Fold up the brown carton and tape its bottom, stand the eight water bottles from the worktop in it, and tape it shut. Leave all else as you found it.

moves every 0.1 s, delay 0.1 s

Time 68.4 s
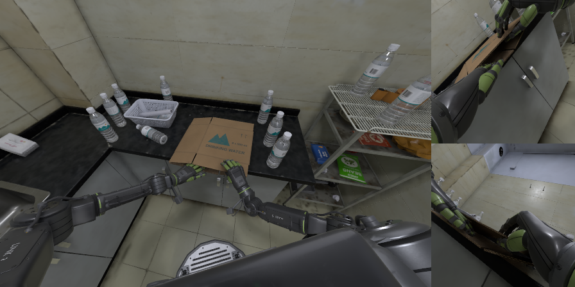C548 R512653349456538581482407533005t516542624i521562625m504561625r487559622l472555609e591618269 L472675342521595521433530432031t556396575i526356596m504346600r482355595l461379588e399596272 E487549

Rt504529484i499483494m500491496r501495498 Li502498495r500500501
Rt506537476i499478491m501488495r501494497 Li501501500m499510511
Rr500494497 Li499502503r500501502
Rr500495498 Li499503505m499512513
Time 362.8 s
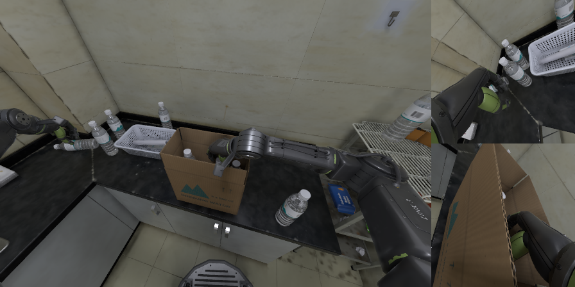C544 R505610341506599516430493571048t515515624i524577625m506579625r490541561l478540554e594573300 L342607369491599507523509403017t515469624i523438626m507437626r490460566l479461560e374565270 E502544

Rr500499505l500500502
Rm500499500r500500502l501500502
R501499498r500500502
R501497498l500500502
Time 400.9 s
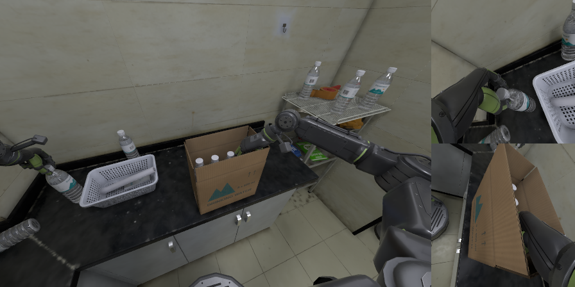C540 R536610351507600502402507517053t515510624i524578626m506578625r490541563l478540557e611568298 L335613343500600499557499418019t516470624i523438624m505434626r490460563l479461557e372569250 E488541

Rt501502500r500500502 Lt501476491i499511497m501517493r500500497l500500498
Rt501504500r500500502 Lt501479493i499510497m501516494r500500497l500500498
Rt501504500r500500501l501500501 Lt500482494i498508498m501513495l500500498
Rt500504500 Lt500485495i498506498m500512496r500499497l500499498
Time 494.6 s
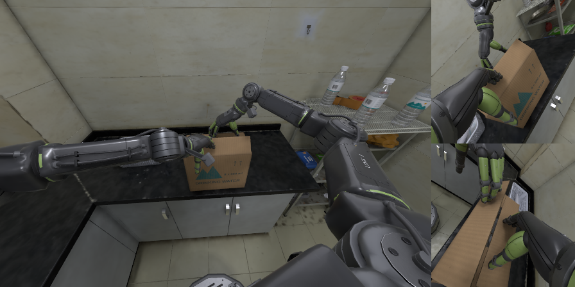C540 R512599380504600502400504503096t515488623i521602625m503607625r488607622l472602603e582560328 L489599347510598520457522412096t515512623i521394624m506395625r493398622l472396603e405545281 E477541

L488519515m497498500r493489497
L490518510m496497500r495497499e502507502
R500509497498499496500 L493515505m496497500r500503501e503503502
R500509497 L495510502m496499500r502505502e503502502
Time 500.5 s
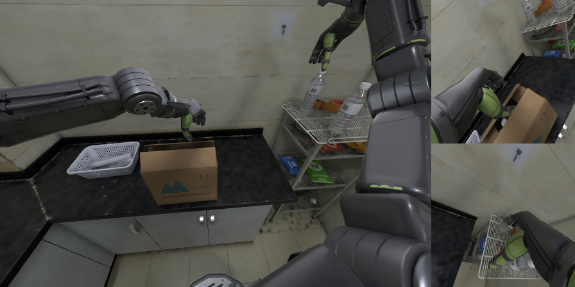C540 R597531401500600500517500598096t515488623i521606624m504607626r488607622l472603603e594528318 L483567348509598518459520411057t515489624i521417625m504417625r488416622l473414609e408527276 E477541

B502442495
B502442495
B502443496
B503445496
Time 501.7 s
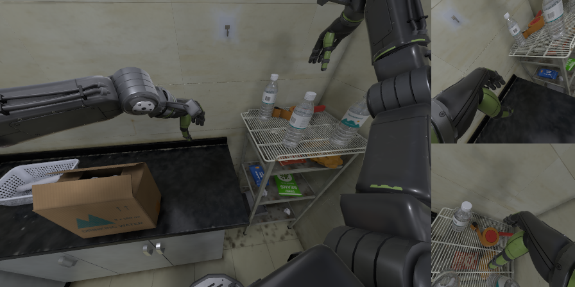C540 R596531401500600500517500598096t515488623i521606624m504607626r488607622l472603603e591528317 L482567347509598518459520411057t515489624i521417625m504417625r488416622l473414609e405527274 E477541

B501482499
B501488499
B500495500
hold
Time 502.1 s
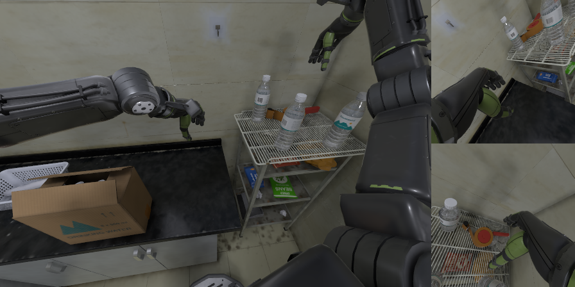C540 R596531401500600500517500598096t515488623i521606624m504607626r488607622l472603603e590528316 L482567347509598518459520411057t515489624i521417625m504417625r488416622l473414609e403527273 E477541

hold
hold
hold
hold
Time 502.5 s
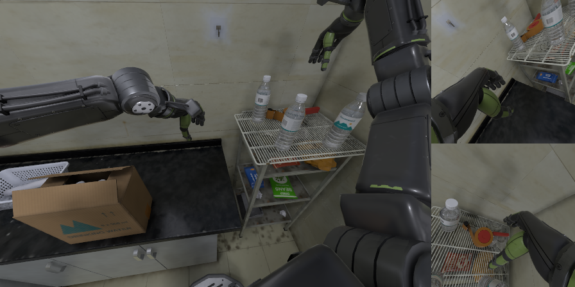C540 R597530401500600500517500598096t515488623i521606624m504607626r488607622l472603603e591528317 L483567347509598518459521411057t515489624i521417625m504417625r488416622l473414609e405527274 E477541

hold
hold
hold
hold
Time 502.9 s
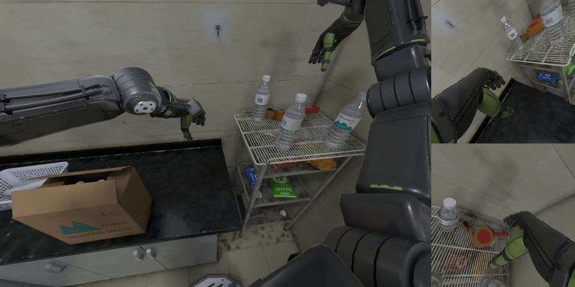C540 R597531401500600500517500598096t515488623i521606624m504607626r488607622l472603603e590528317 L483567347509598518459520411057t515489624i521417625m504417625r488416622l473414609e404527273 E477541

hold
Rt500498499i500502499m500500499
Rt500492496i500510495m500505496r500503498l500503499
Rt499484491i500518489m500513492r500509495l499507496
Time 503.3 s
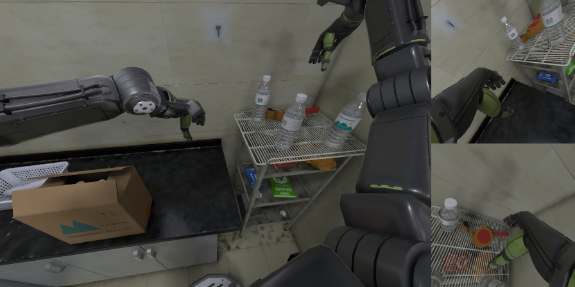C540 R597531401500600500517500598096t515487623i521607623m504607625r488607622l472603603e591528317 L483567347509598518459520411057t515489624i521417625m504417625r488416622l473414609e404527274 E477541

Rt499481487i500517487m500516489r500518488l499512491
Rt499485489i500513489m500515489r500519486l499514488
Rt501492493i500508493m500512491r500512490l498514487
Rt501497495r500507494l498509490
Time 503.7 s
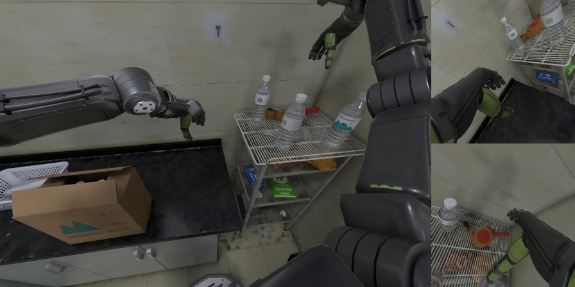C540 R597531401500600500517500598096t514466609i521627609m504625612r488627608l471617592e591528317 L483567347509598518459520411057t515489624i521417625m504417625r488416622l473414609e404527274 E477541

Rt501498497m500503497l499506494
hold
E488491
E462472
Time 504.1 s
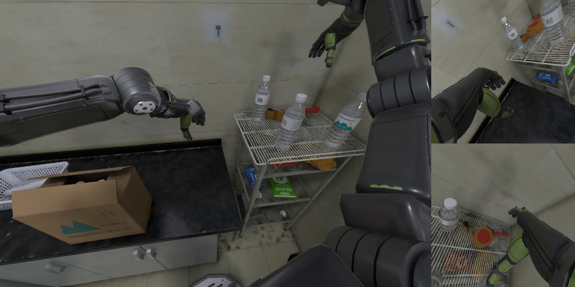C540 R597531401500600500517500599096t515463606i521630607m504630608r488631605l469624584e590528317 L483567347509598518459520411057t515489624i521417625m504417625r488416622l473414609e404527273 E476540

E430449
E407434
E403431
E422444
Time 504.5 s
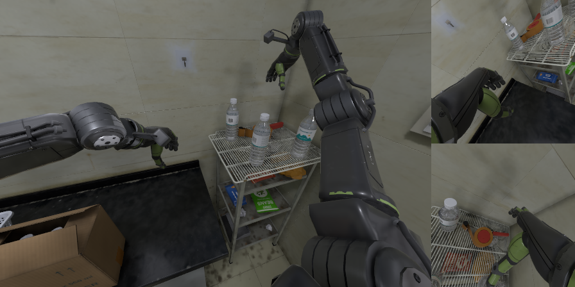C528 R543535420500600500488500599096t515463606i521630607m504630608r488631605l470624585e562532338 L450572336503598520486520403057t515489624i521417625m504417625r488416622l473414609e396531242 E460528

hold
hold
hold
hold
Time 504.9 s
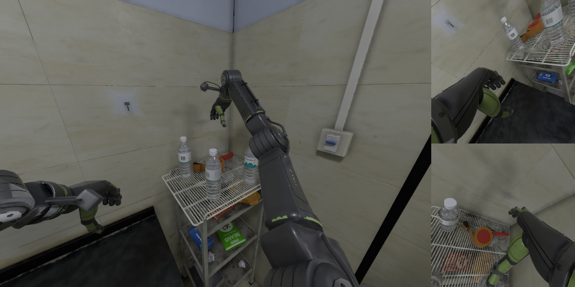C520 R502538424500600500467500595096t515463606i521630607m504630608r488631605l470624585e537535348 L428575322499598520507520402057t515489624i521417625m504417625r488416622l473414609e395534220 E448520

hold
hold
hold
R499504501t500502501i500498501r500496503l501498502
R498510505t500508506i500494503m500497501
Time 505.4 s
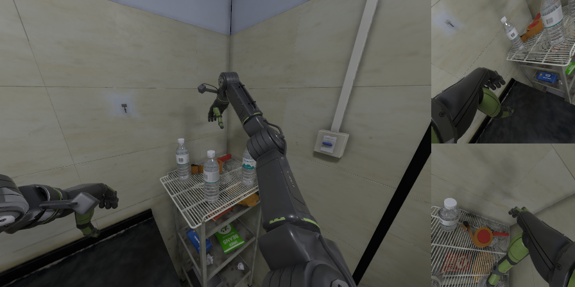C519 R501539425500600500467500594096t515464606i521629608m504630608r488630605l470623586e537536348 L428575322499598520507520402057t515489624i521417625m504417625r488416622l473414609e395534219 E447520

R497518510t500504504i500497503m500496504
R495525514500501500500t500508506i500495503m500497502
R494530517t500520511i499489506m500494503
R494532517t500501501i500498502m500499501
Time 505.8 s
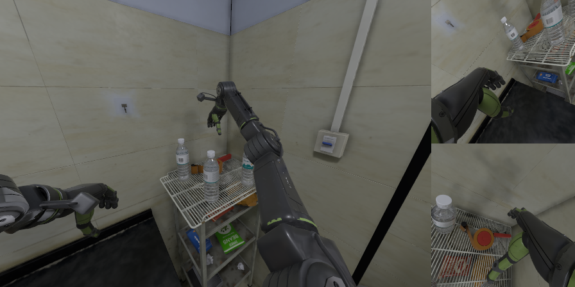C519 R499550431500600500468500595096t515476615i521621613m504625611r488627608l471620590e534540349 L428575322499598520507520402057t515489624i521417625m504417625r488416622l473414609e395535219 E447520

R496533513t500492495i500505498m500501501
R497532509
R498533507m500501500
R499533505
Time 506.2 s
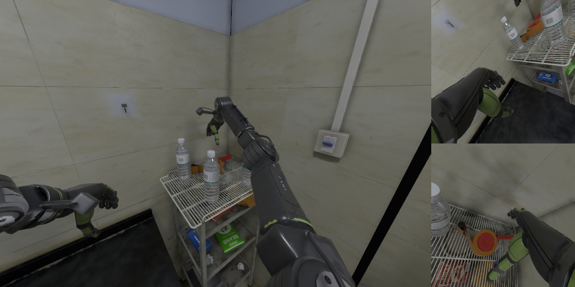C519 R498565437500600500468500595096t515468610i521626611m504626612r488627608l471620590e535547351 L428575322499598520507520402057t515489624i521417625m504417625r488416622l473414609e396534219 E447520

R499532503
R500530502t500499500
R499522501
R500513500
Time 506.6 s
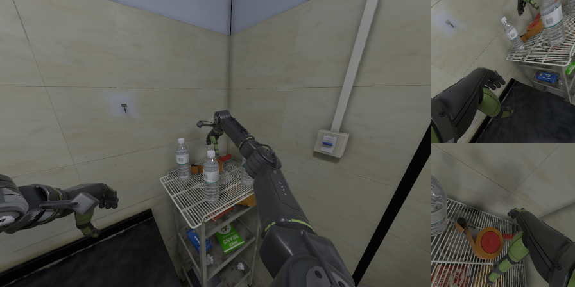C519 R497578439500600500468500595096t515467610i521626611m504626612r488627608l471620590e538554352 L428575322499598520507520402057t515489624i521417625m504417625r488416622l473414609e395534219 E447520

R500505499
R500500498
hold
hold
R501504498
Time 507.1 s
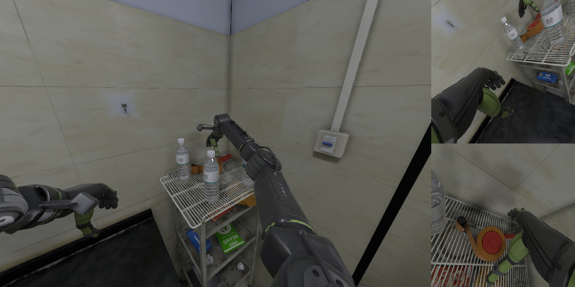C519 R497579439500600500468500595096t515467610i521626611m504626612r488627608l471620590e538555352 L428575322499598520507520402057t515489624i521417625m504417625r488416622l473414609e395534219 E447520

R501509497500499500500e502502501
R502516497499498500500e504505500
R503520497500498500500e506508501
R502522498500498500500
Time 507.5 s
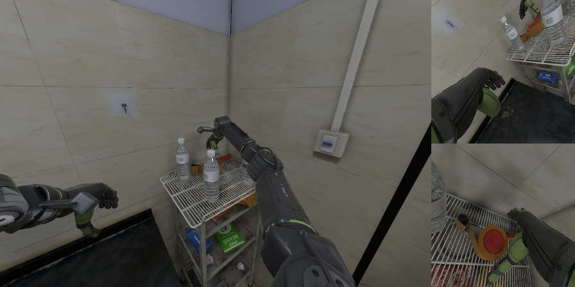C519 R498585439500600500466500594096t515467610i521626611m504626612r488627608l471620590e541557352 L428575322499598520507520402057t515489624i521417625m504417625r488416622l473414609e395534219 E447520

R501520498
R500518497
R499518497
R500518498
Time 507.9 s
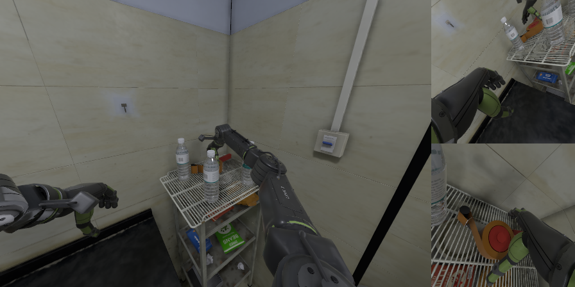C519 R498594439500600500465501594096t515467610i521626611m504626612r488627608l471620590e543560351 L428574322499598520507520402057t515489624i521417625m504417625r488416622l473414609e395534219 E447520

R501516498
R501512498
R500507498
R500502498
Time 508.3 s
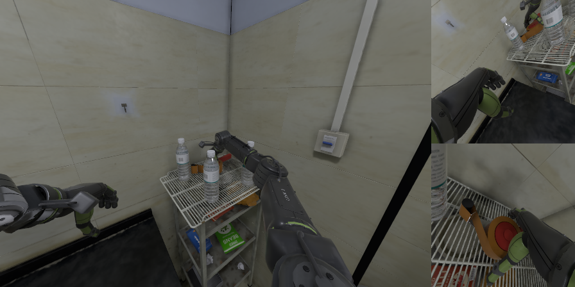C519 R498601439500600500465500594096t515467610i521626611m504626612r488627608l471620590e544563351 L428574322499598520507520402057t515489624i521417625m504417625r488416622l473414609e395534219 E447520

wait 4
R501498498
hold
hold
hold
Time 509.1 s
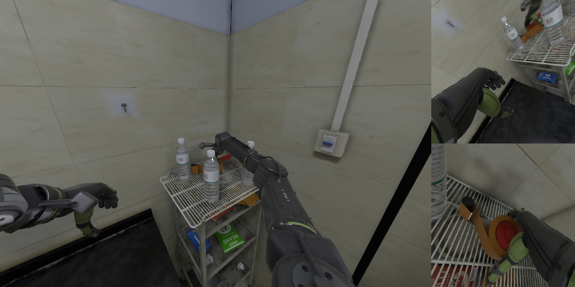C519 R498601439500600500465500594096t515467610i521626611m504626612r488627608l471620590e544563351 L428574322499598520507520402057t515489624i521417625m504417625r488416622l473414609e395534219 E447520

Rt500506504i500494504m500495504r500495504l501494505
hold
Ri500495504m500494504r500495504l500494505
Ri500496503m500495504r500496504l499492506
Rt500501501i500496503m500495504r500496503l499491506
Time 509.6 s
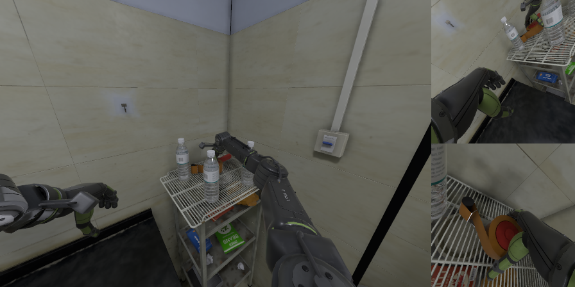C519 R498601439500600500465500594096t515473614i521619616m504620617r488621613l472608600e544563351 L428574322499598520507520402057t515489624i521417625m504417625r488416622l473414609e395534219 E447520

Rt500502501i500495503m500495503r500495504l500493504
Rt500504503i500501500m500494504r500494504l500496502
Rt500505503m500495503r500494503l500501499
Rt500505503m500495503r500494503
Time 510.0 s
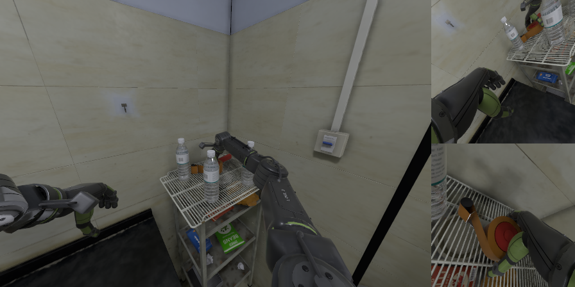C519 R498601439500600500465500594096t515478617i521618617m504613622r488614618l473599605e544563351 L428575322499598520507520402057t515489624i521417625m504417625r488416622l473414609e395534219 E447520

Rt500505502m500494503r500495503
Rt500504502m500495502r500496503
Rt500505503m500499500r500495502
Rm500501499r500494501
